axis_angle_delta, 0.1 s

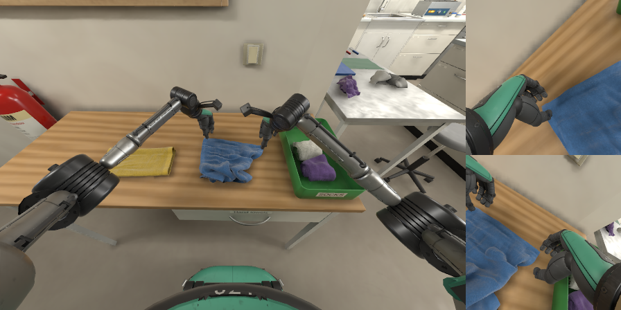R 542 -111 922, 1 11 -99, 99 -12 0, 42, tips 15 18 124, 21 75 126, 4 75 125, -13 75 122, -28 78 109. L 648 105 865, -15 -5 -99, -97 22 13, 29, tips 15 -25 125, 21 -69 125, 4 -69 125, -12 -70 122, -28 -71 109. Base. Head 0 43. Camera 126 0 1317, 66 0 -75, 0 -100 0

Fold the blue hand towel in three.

right position: 1.1 0.8 -1.3; rotation: 0.00 -0.31 -0.95 1.6; gripper: 4.2; thumb: 0.0 0.0 0.0; index: 0.0 -0.1 0.0; middle: 0.0 0.0 0.0; ring: 0.0 0.0 0.0; little: 0.0 0.0 0.0
left position: -0.5 -0.1 0.7; rotation: -0.37 -0.93 0.00 2.7; gripper: 3.7; thumb: 0.0 0.5 0.0; index: 0.0 -0.5 0.0; middle: 0.0 -0.5 0.0; ring: 0.0 -0.5 0.0; little: 0.0 -0.5 0.0
base: 0.0 0.0 0.0
